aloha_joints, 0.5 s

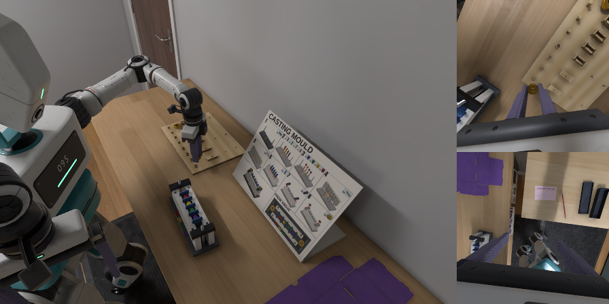R joints 144 62 -101 110 -52 115 -71, 320 -300 314, 0 0 -100, -82 -57 0, 128. L joints 104 63 -101 109 -84 89 33, 433 311 77, 1 1 -100, 21 98 1, 28. Torso joints 331. Base. Camera 599 -490 822, -4 74 -67, 100 6 0
[1.809, 1.096, -1.767, 1.895, -1.471, 1.552, 0.576, 0.22, 2.514, 1.080, -1.771, 1.912, -0.912, 2.008, -1.244, 1.00, 0.331, 0.000, 0.000, 0.000]

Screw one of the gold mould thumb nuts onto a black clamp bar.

[1.926, 0.886, -1.745, 1.976, -1.326, 1.575, 1.878, 0.00, 2.514, 1.081, -1.771, 1.912, -0.912, 2.008, -1.244, 1.00, 0.330, 0.000, 0.000, 0.000]
